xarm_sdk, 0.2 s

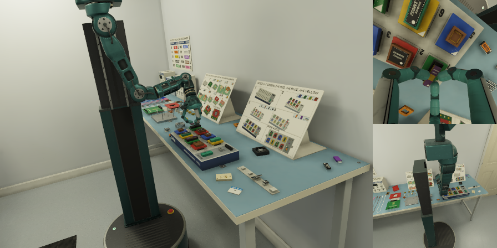R 136 364 79, 0 -1 -100, -100 -7 0, 17, tips 0 -21 137, 13 8 136, -13 8 136. Base. Camera 1337 -25 509, -91 26 -32, 31 94 -11
arm.set_servo_cartesian([136.3, 363.7, 79.4, 179.8, -0.4, -86.1])
arm.set_gripper_position(100)
arm.move_thumb(0.0, -20.5, 136.6)
arm.move_index(13.2, 7.6, 135.6)
arm.move_middle(-13.2, 7.6, 135.8)
base.move(0.0, 0.0, 0.0)

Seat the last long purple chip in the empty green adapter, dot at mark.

arm.set_servo_cartesian([136.8, 363.7, 77.6, 179.8, -0.3, -86.0])
arm.set_gripper_position(17)
arm.move_thumb(0.0, -17.9, 135.4)
arm.move_index(11.7, 6.5, 134.5)
arm.move_middle(-11.0, 6.7, 134.4)
